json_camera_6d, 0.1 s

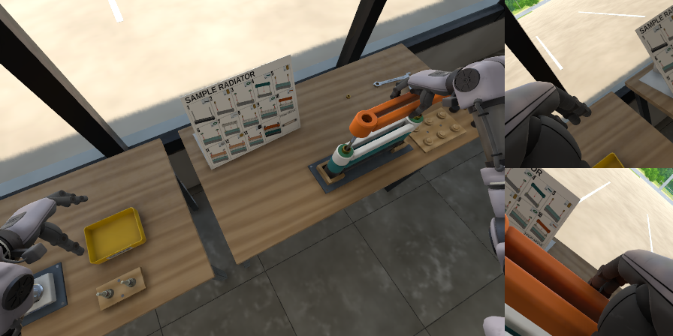R 438 -178 704, 0 44 90, -46 -80 39, 50, tips 15 14 124, 23 80 125, 5 79 125, -12 43 55, -28 40 50. L -382 123 538, 19 37 91, 30 86 -42, 96, tips 15 12 123, 26 -105 124, 5 -106 125, -16 -106 122, -40 -102 103. Base. Head -17 64. Camera 873, 0 -44 -90
{"right": {"position": [0.438, -0.178, 0.704], "rotation": [-0.887, 0.415, -0.201, -0.461, -0.797, 0.390], "gripper": 0.050, "thumb": [0.015, 0.014, 0.124], "index": [0.023, 0.080, 0.125], "middle": [0.005, 0.079, 0.125], "ring": [-0.012, 0.043, 0.055], "little": [-0.028, 0.040, 0.050]}, "left": {"position": [-0.382, 0.123, 0.538], "rotation": [0.936, -0.348, -0.051, 0.297, 0.860, -0.415], "gripper": 0.096, "thumb": [0.015, 0.012, 0.123], "index": [0.026, -0.105, 0.124], "middle": [0.005, -0.106, 0.125], "ring": [-0.016, -0.106, 0.122], "little": [-0.040, -0.102, 0.103]}, "base": [0.000, 0.000, 0.000], "head": [-0.300, 1.120]}

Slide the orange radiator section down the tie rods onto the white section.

{"right": {"position": [0.437, -0.169, 0.721], "rotation": [-0.883, 0.422, -0.205, -0.469, -0.793, 0.388], "gripper": 0.035, "thumb": [0.018, 0.047, 0.116], "index": [0.022, 0.063, 0.122], "middle": [0.005, 0.063, 0.121], "ring": [-0.012, 0.043, 0.055], "little": [-0.027, 0.039, 0.051]}, "left": {"position": [-0.382, 0.123, 0.538], "rotation": [0.936, -0.348, -0.051, 0.297, 0.860, -0.415], "gripper": 0.096, "thumb": [0.015, 0.012, 0.123], "index": [0.026, -0.105, 0.124], "middle": [0.005, -0.106, 0.125], "ring": [-0.016, -0.106, 0.122], "little": [-0.040, -0.102, 0.103]}, "base": [0.000, 0.000, 0.000], "head": [-0.298, 1.120]}
